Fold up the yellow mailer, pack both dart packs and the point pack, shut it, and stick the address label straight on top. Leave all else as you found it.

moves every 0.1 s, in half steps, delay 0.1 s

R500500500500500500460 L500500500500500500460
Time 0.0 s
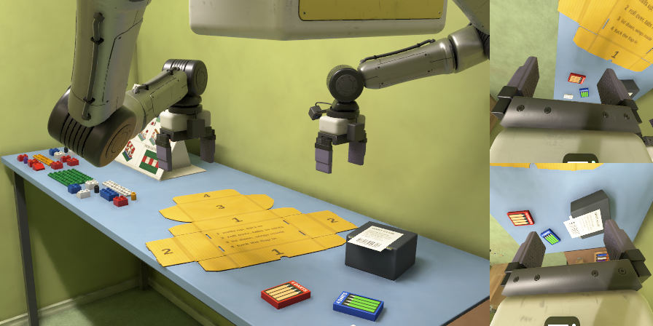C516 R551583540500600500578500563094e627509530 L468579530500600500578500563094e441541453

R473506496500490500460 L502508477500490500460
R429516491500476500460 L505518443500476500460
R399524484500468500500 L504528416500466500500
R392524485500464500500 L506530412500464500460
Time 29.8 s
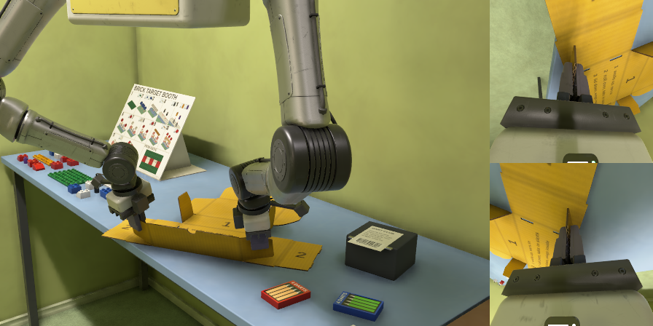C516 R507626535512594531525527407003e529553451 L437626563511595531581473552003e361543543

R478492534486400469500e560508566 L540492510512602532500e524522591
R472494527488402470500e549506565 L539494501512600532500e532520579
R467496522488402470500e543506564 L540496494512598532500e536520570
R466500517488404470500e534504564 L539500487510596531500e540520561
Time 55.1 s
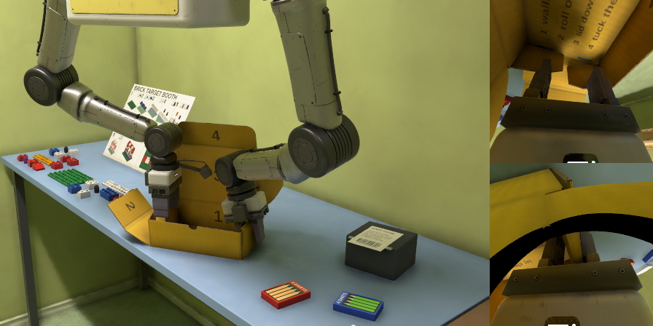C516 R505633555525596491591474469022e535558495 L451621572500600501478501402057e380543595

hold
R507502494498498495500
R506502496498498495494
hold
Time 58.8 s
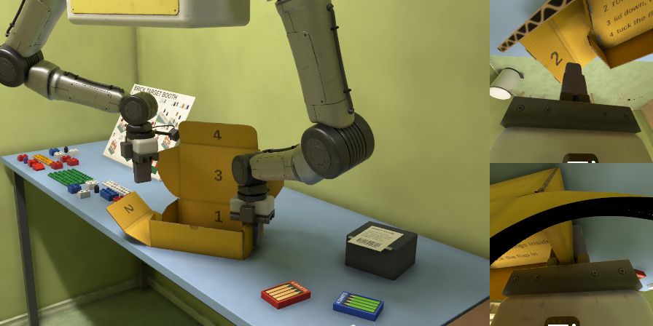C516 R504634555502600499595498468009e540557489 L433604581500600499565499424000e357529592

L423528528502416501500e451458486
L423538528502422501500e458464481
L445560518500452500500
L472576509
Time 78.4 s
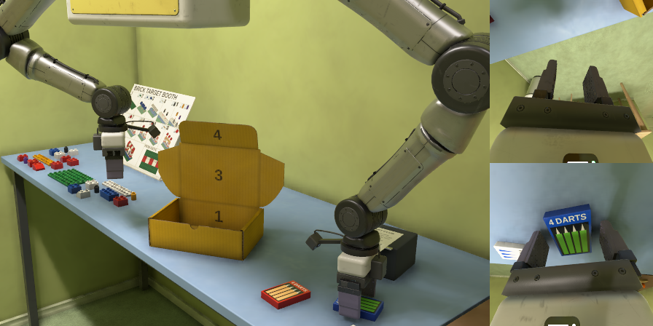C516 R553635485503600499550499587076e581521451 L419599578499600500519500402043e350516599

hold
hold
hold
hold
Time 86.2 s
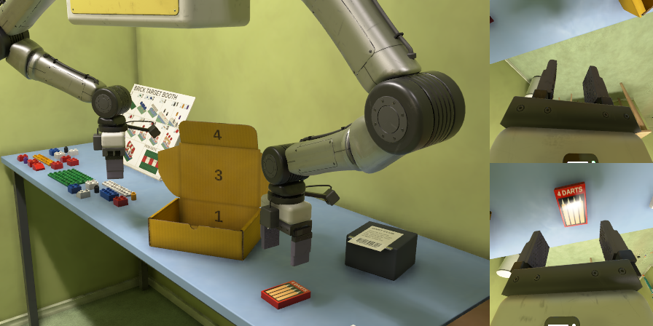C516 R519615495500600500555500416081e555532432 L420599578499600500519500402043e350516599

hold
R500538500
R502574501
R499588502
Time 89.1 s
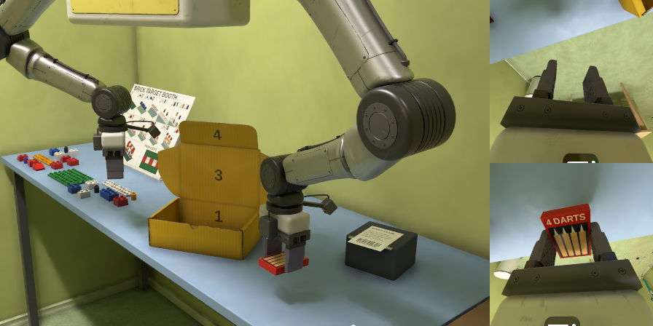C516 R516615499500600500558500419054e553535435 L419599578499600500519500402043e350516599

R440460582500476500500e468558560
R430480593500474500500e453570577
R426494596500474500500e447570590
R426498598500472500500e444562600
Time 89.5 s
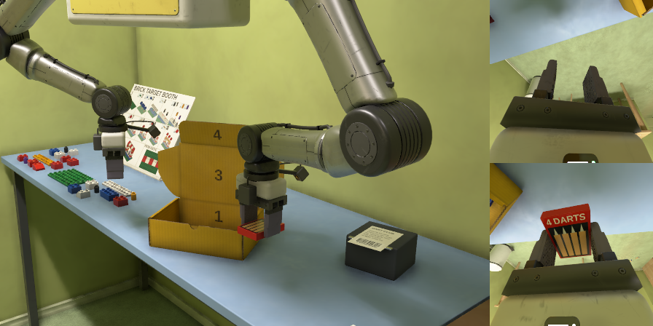C516 R503608516501600500572500431054e544549451 L419599578499600500519500402043e350516599

R425502600499472502500e443552604
R425502600499472502500e443544608
R425500600500474500500e445536609
R426500598500474500500
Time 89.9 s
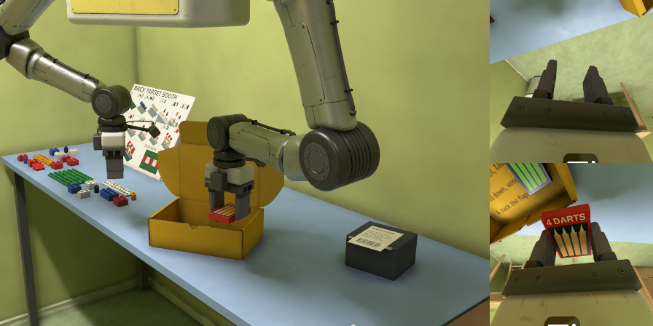C516 R487608538500600499585499447054e532559474 L419599578499600500519500402043e350516599

R426504598502474501500
R428508597502476501500
R430522593500482500500
R437532583500488500500
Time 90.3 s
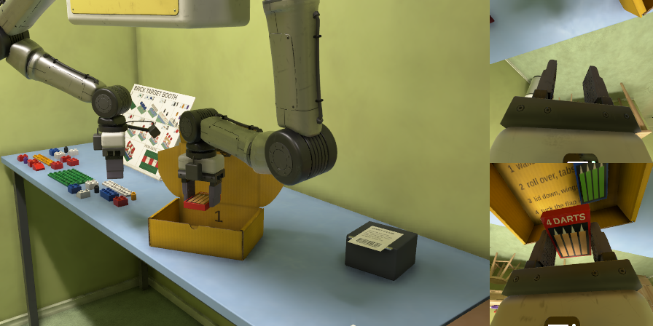C516 R471609559501600500593499463054e518561497 L419599578499600500519500402043e350516599

R461524550e466492555
R488508516
hold
hold
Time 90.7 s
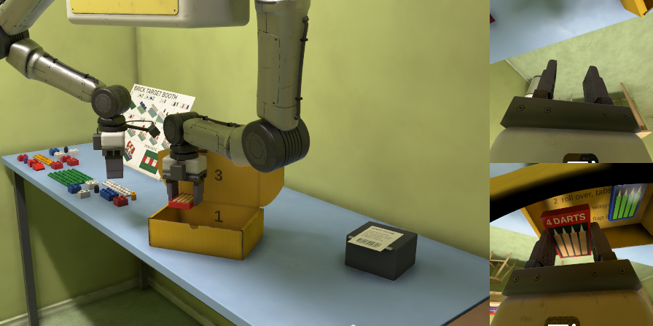C516 R464613568501600500594499467054e514560504 L420599578499600500519500402043e350516599

R501536498
R501574498
R500590496
R499582497501500503500
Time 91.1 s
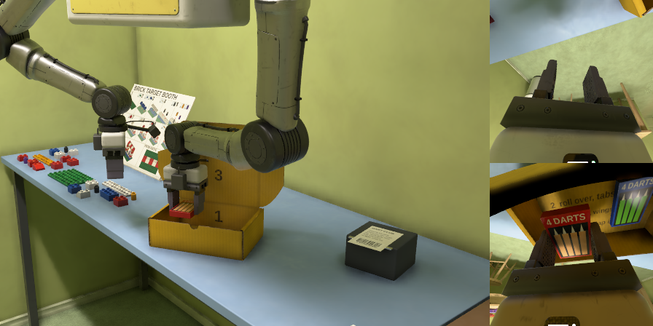C516 R464624568501600500594499467054e511560505 L419599578499600500519500402043e350516599

R501560498
R502536501
R499518502
R500510500500500500510
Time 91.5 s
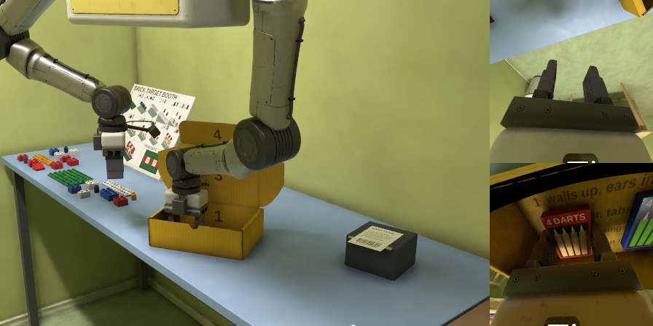C516 R464636568500600500594500467054e509559507 L419599578499600500519500402043e350516599

hold
hold
hold
hold
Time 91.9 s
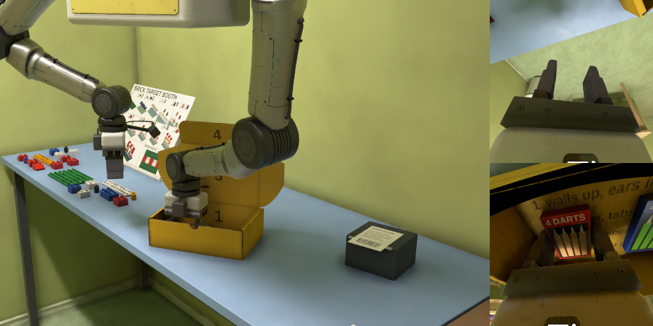C516 R464636568500600500594500467064e508559507 L419599578499600500519500402043e350516599

hold
R500500500
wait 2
R500460500e517502492
R500420500e529504485
R504404497
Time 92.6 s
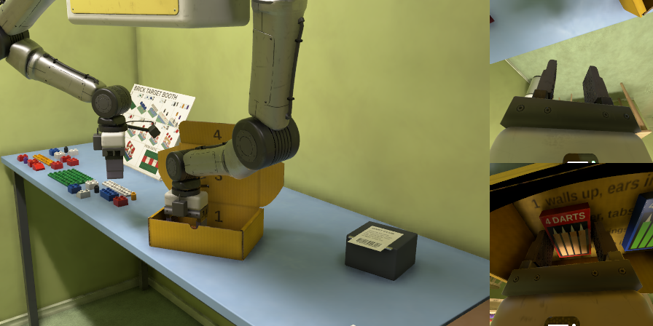C516 R464631568500600500594500467064e512560505 L419599578499600500519500402043e350516599

R507408490500496500522
R520420472500490500500
R535436453499486497500
R551456429499480497500
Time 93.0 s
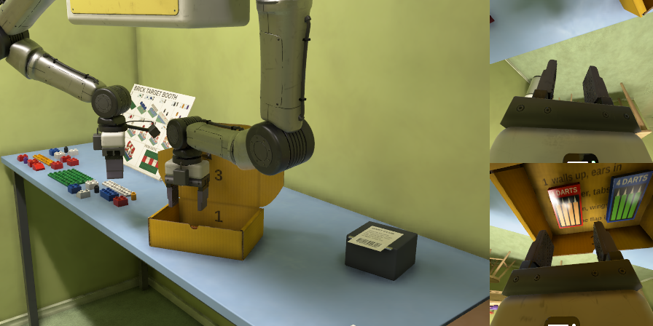C516 R466614565499600501595501470066e517560501 L419599579499600500519500402043e350516599

R560474413500474500500e584494433
R569492404500472500500e593486429
R571500405498472499500e592478426
R569504404498472499500e588470424
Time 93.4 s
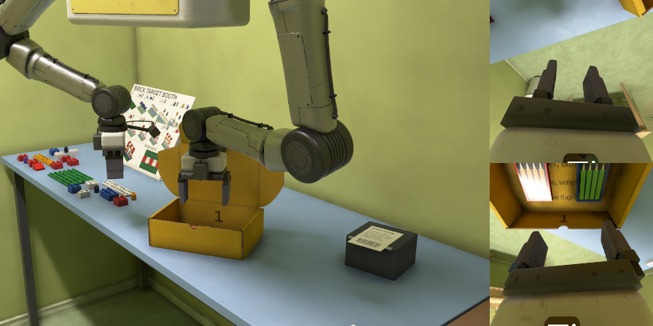C516 R480607545500600501599500490086e538558483 L420599578499600500519500402043e350516599

R571504405500472500500e587462423
R572504403500472500500e584456424
R571502405498474499500e580448427
R568502406498474499500e577440430
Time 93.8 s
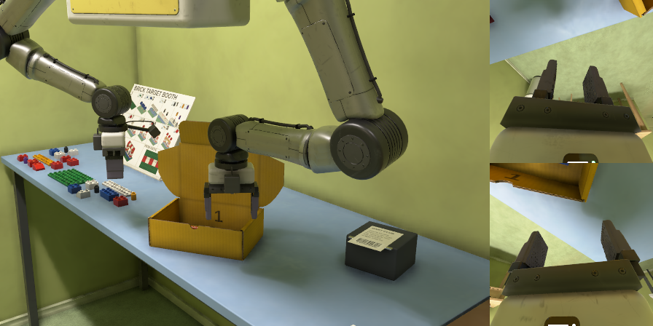C516 R496608524500600501599500511086e556548467 L419599578499600500519500402043e350516599

R568504406500472500500e573432433
R570504402500472500500
R571502405499474502500
R571504405500474500500
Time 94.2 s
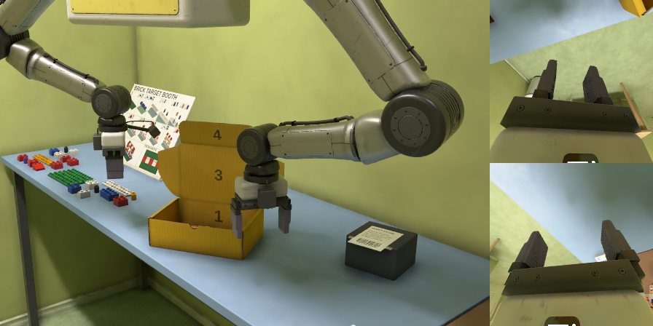C516 R509608506500600501596500529086e568537456 L419599578499600500519500402043e350516599

R569504404500472500500
R569502404498472499500
R570502407500474500500
R570508407500476500500
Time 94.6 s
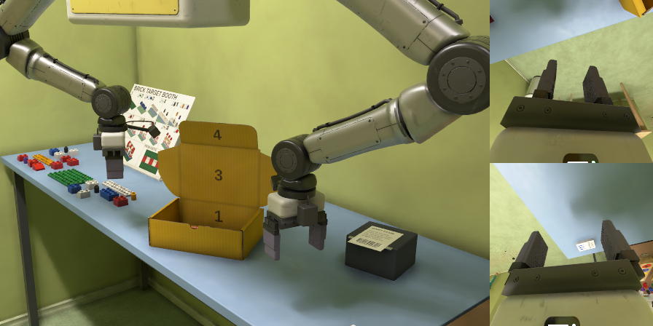C516 R526609483500600500587500550086e581514441 L419599578499600500519500402043e350516599

R568514406500478500500
R567524410500484500500
R559532417500490500500
R537522449
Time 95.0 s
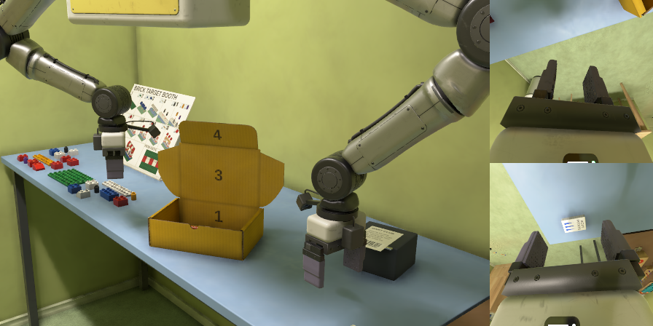C516 R541613463500600500578500562086e584502435 L419599578499600500519500402043e350516599

R512508484
hold
hold
hold
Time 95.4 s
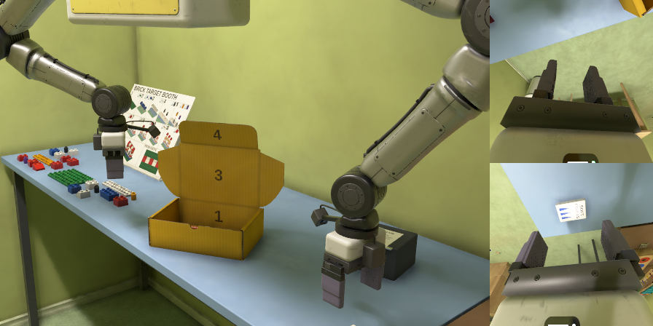C516 R544615459500600501578500563086e584501435 L419599578499600500519500402043e350516599

hold
R499500502
R499500502
R499500502
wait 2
R500536500e494530513
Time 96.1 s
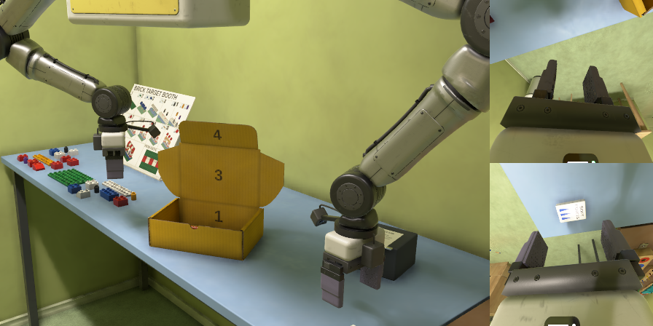C516 R544615459500600501578500563086e584501435 L419599578499600500519500402043e350516599

R501572498498502499500
R500586500
R501580498
R503560499
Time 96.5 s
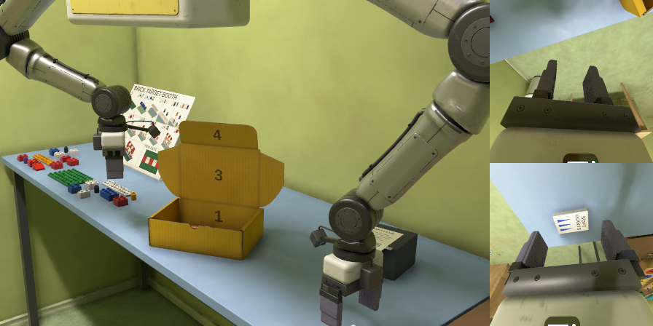C516 R544630459500600500578500562086e579514439 L419599578499600500519500402043e350516599

R500534500
R501514498
hold
hold
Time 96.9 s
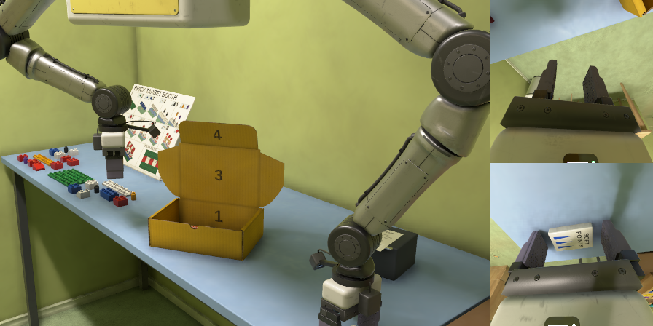C516 R544637459500600500578500562086e577518440 L419599578499600500519500402043e350516599

R500500500500500500469
R500500500
hold
hold
hold
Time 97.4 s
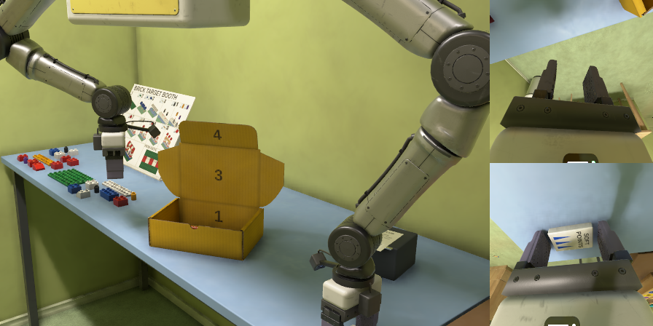C516 R544636459500600500578500562066e577518440 L419599578499600500519500402043e350516599

hold
hold
hold
R500500500500500500495
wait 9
R501500498
hold
hold
